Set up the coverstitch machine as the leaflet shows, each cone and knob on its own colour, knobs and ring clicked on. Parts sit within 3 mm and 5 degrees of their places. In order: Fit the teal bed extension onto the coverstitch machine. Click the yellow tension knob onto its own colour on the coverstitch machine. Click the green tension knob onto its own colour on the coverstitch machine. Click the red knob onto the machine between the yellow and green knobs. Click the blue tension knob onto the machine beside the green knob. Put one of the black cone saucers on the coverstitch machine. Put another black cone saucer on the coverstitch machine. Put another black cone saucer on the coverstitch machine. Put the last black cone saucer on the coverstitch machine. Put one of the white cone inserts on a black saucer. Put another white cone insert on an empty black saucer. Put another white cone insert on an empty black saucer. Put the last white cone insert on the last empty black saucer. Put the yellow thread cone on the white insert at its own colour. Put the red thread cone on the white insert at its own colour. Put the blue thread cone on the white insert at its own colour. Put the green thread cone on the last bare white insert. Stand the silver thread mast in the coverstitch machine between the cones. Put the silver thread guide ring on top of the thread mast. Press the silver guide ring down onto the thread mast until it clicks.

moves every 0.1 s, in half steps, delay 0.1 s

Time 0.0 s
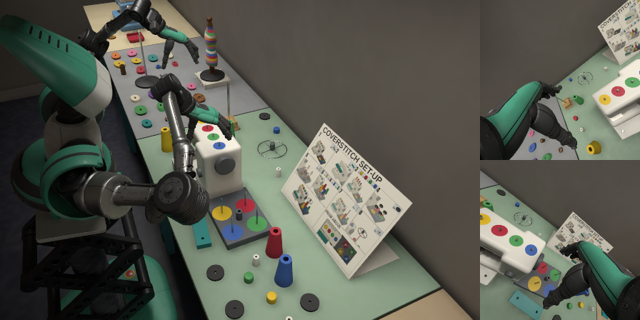C539 R480669486499600499592501538096t515488623i521606624m504606625r487607622l472604602e474643396 L452646566501600500408501462096t515512623i521394624m504394625r487393622l472396602e367642597

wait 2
R495502503502500504500
R488508508507502511500
R481512513511504517500e498502496
R472516518515508526500e497498495
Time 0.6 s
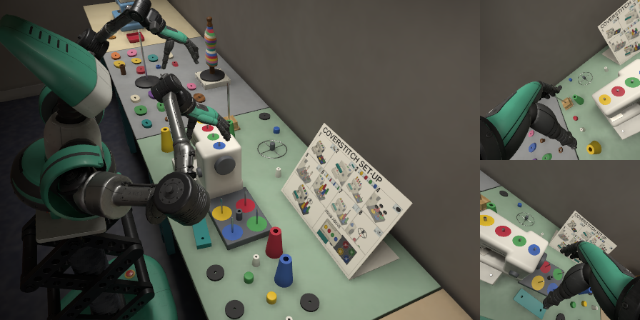C539 R478670487496600501593503538096t515488623i521606624m504606625r487607622l472604602e474643396 L452646566501600500408501462096t515512623i521394624m504394625r487393622l472396602e367642597

R462516523520510535500e496500492
R454518527522514545500e496502492
R446512530526520553500e495502488
R438508534527526562500e496504489 L498500499
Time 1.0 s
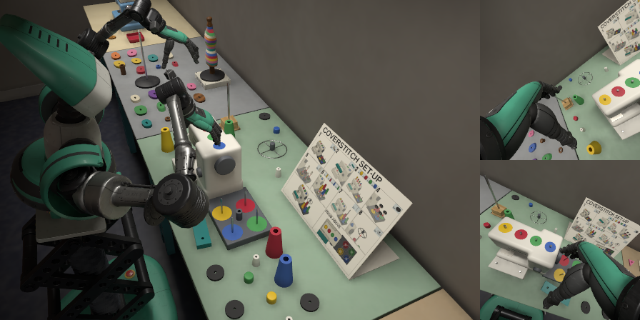C539 R469673493470594517592524531096t515488623i521606624m504606625r487607622l472604602e473643395 L452646566501600500408501462096t515512623i521394624m504394625r487393622l472396602e367642597

R434500538529532571500e496508489
R436484542528538581500e493504486
R440472543528546591500e493506484
R447456544524554602500e493506484 Le500500500
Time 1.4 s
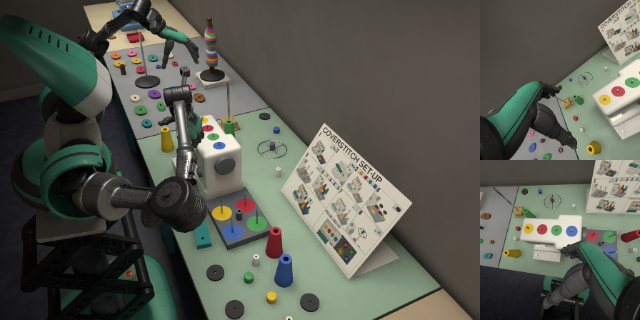C539 R454671502436563545575563519096t515488623i521606624m504606625r487607622l472604602e473644393 L452646566501600500408501462096t515512623i521394624m504394625r487393622l472396602e367642597

R461440546519560610500e491508482
R483430545515564619500e491506482 Le497500500
R510424545512568628500e490508484
R539422541508572637500e491510479 Le500502500
